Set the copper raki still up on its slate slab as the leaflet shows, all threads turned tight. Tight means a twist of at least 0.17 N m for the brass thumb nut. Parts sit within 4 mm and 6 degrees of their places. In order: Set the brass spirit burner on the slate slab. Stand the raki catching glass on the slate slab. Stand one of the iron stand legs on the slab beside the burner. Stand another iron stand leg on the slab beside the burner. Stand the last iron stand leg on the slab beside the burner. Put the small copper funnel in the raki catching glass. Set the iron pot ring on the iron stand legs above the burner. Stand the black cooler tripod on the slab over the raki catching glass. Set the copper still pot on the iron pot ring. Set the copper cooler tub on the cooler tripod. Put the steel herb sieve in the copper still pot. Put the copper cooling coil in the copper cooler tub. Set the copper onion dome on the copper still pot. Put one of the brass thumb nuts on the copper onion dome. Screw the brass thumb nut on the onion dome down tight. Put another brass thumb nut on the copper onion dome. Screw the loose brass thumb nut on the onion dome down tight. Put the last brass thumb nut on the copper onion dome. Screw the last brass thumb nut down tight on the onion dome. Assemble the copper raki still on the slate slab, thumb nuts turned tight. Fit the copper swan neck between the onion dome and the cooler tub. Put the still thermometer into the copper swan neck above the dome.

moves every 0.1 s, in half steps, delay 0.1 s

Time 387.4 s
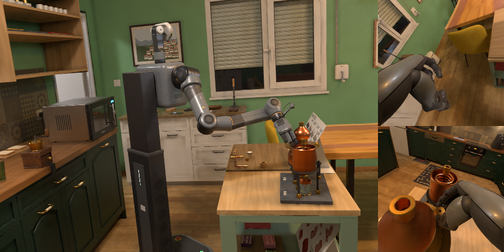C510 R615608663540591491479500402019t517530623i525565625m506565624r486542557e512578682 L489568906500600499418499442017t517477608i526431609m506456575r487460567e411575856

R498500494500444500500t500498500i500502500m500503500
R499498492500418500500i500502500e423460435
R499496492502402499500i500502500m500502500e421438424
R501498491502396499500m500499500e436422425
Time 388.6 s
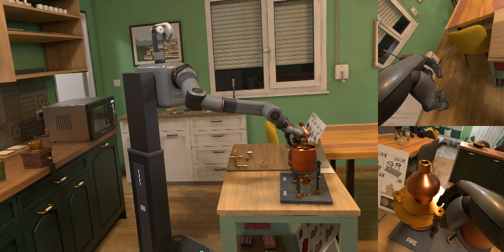C510 R615609661508591541597501477026t516526623i525569625m506568625r487540563e501543653 L489568906500600499418499442017t517477608i526431609m506456575r487460567e411575856

Rr500500502
Rr500500502
hold
hold
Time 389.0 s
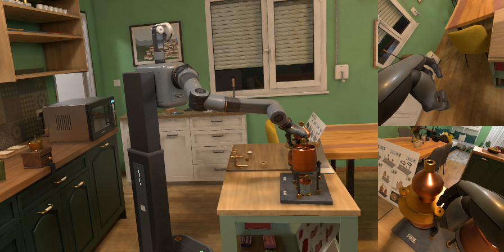C510 R615608661502591542600500494027t516525623i526569625m506568625r487540566e504544654 L489568906500600499418499442017t517477608i526431609m506456575r487460567e411575856

R500500500500502500500t500502500i500497500m500497500
R500500500500508500500t501504499i500498499m500498499
R498498501501520502500t502517496i499492498m500492497r500501498
R499496503501534502500t500499500i500497500m500497500r500500501e475494494
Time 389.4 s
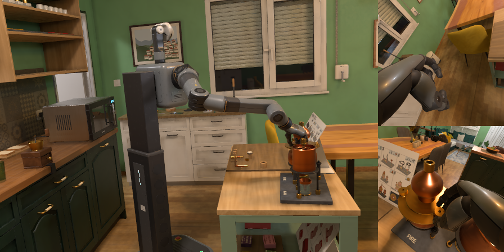C510 R615609661503591542600500491024t517527623i525567624m506567625r487540566e503544654 L489568906500600499418499442017t517477608i526431609m506456575r487460567e411575856

R499494503500548500500t501513496i500494499m500494498r500500499e463520503
R499494504499560498500t504527489i499487496m500489495r500500497
R499494504500564500500t505536484i499484494m500485493r500500497
R499494503499576498500t505531487i499486495m500487494r500500497
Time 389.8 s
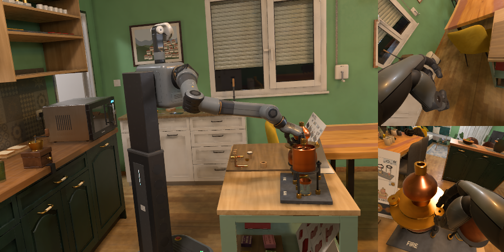C510 R615608661516591539591502459017t516530622i525564624m506563623r487540565e496547655 L489568906500600499418499442017t517477608i526431609m506456575r487460566e411575856

R499496503499590498500t506530488i499485495m500486494r500500497
R496498506500600500500t506526490i499487495m500488495
R495496510500606500500t505522492i499489496m500490496r500500497
R498498511498608501500t504518495i499492498m500492498r500500497e577566576
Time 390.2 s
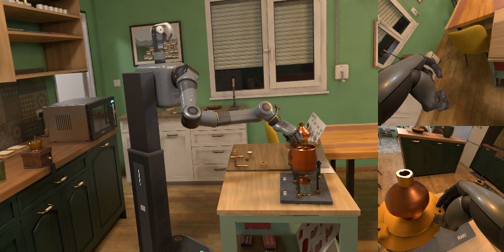C510 R615608662535591522550502414016t516531622i525564624m506563623r487540561e495568667 L489568906500600499418499442017t517477608i526431609m506456575r487460567e411575856

R501504508498606501500t504514496i499493498m500494498e598548577
R502504506498578501500t503511497i500494498m500495498r500501498e582528562
R501502504501538502500t503509498i500496499m500497499
R501502502501510502500t502507498r500501499
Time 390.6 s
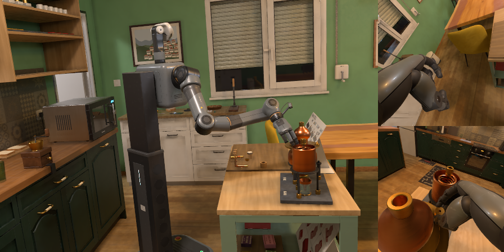C510 R615608663541591492482500402017t517531623i525565624m506563624r487541558e511579682 L489568907500600499418499442017t517477608i526431609m506456575r487460567e411575856

Rt502512497i499493498m500494498r500501499
Rt502514496i499492498m500493498r500501499
R502504499t501507498i500496499m500497499
R501504497500496500500t500499500i500501500m500501500r500499501
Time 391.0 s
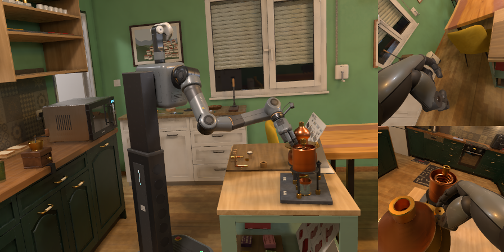C510 R615608663540591491478500403017t517530623i525565624m506563624r487542557e513579684 L489568906500600499418499442017t517477608i526431609m506456575r487460567e411575856

R501504496500484500500m500502500r500499501
R499504496501468502500t500498500i500502500m500502500
R500502494501442502500t500498500i500502500m500503500e442476451
R501498491502416499500i500502500m500502500
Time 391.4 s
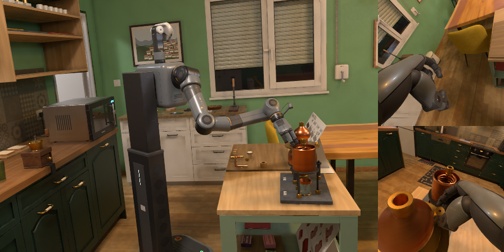C510 R615609663541591496490500401021t517529623i525566624m506565624r487541558e509578681 L489568907500600499418499442017t517477608i526431609m506456575r487460567e411575856

R501496491502400499500i500501500e419440425
R499496492501394497500e438422423
R502494493501402497500e465410428
R507492495499414498500t500499500r500499503
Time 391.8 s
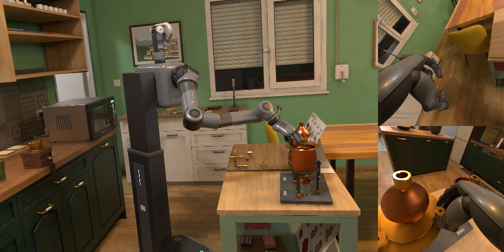C510 R615609662533591523555501416024t517527623i525568624m506567624r487541558e494566666 L489568906500600499418499442017t517477608i526431609m506456575r487460567e411575856

R511494496500422500500m500501500r500499505e521404446
R508498497502428499500t500498500r500499506e536426464
R505500496502432499500r500500505e542446480
R502502495500434500500
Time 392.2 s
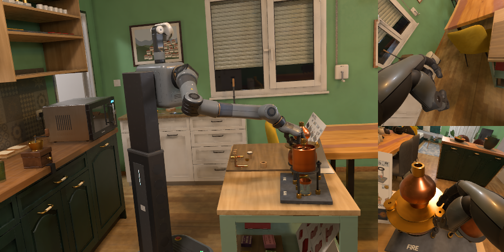C510 R615608662517591538589502455025t517526623i525568624m506567624r487540561e497548655 L489568906500600499418499442017t517477608i526431609m506456575r487460567e411575856

R502500499499452498500r500500502
R501500502501478497500t500500501m500501501r500500502
hold
R498498501
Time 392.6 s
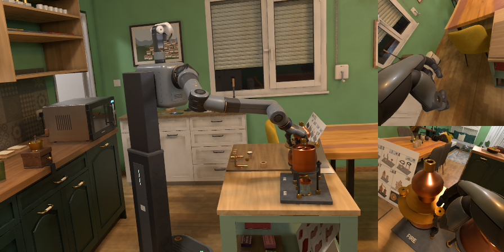C510 R615609661502591542600500494027t517525623i525568624m506568624r487540566e504545655 L489568906500600499418499442017t517477608i526431609m506456575r487460567e411575856

hold
Ri500501500
Rt500505500i500497500m500496500
R500500500500502500500t501507499i500498500m500496499
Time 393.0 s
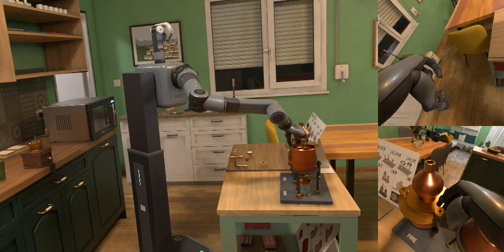C510 R615608661502591542600500494027t517525624i525568624m506569625r487540566e504545655 L489568906500600499418499442017t517477608i526431609m506456575r487460567e411575856

R500500500500510500500t500502500i500500501m500499500
R501498502498524501500t500502499i500499500m500499499
R499496503498538501500t501516495i499493498m500493497r500500499
R497494503500550500500t503529490i499486496m500487495r500500497e462526506
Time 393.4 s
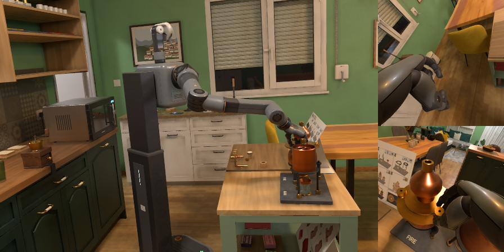C510 R615609661505591541599501485023t517527624i525567625m506566624r487540566e502544654 L489568906500600499418499442017t517477608i526431609m506456575r487460567e411575856

R499494503502558499500t504530488i499487495m500487495
R501492502502564499500t504524492i499489497m500490497r500500497
R499494503499576498500t504521493i499491497m500492497r500500497
R498496505499590498500t504518494i499493498m500493498r500500497
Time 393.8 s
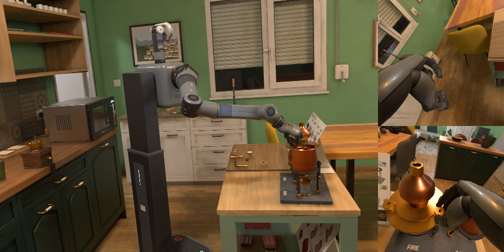C510 R615608661518591537588502453016t515531623i525564624m506563623r487540564e494553657 L489568906500600499418499442017t517477608i526431609m506456575r487460567e411575856

R496496508500600500500t504514495i500495498m500495498r500500497
R495496510500606500500t504510497i500497499m500497499r500500497
R498498511500608500500t503507498i500498499m500498499e579564577
R502502510498606501500i500496499m500497499r500501498e600544576
